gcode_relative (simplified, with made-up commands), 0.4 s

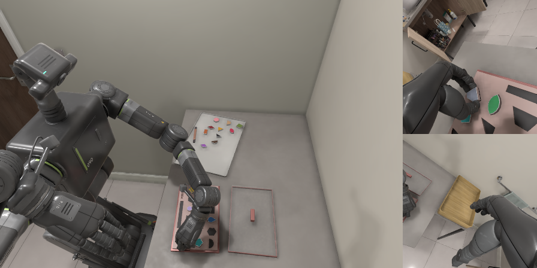R 313 -340 497, 0 0 -100, 100 0 0, 96, tips 15 -12 123, 21 106 124, 4 106 125, -13 107 122, -28 104 102. L 413 -130 33, -1 0 -100, 50 86 0, 23, tips 15 -26 124, 24 -64 125, 6 -64 125, -10 -42 56, -22 -41 51. Base. Camera 590 -538 1019, -17 70 -70, 98 19 -4

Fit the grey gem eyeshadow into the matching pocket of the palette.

T2 G91 G1 X-0.7 Y0.2 Z-0.9 A0.0 B0.0 C0.0 S27.1
T2 M100 (thumb) -1.1 10.1 1.4
T2 M100 (index) 0.6 -6.8 1.2
T2 M100 (middle) 0.1 -5.0 1.1
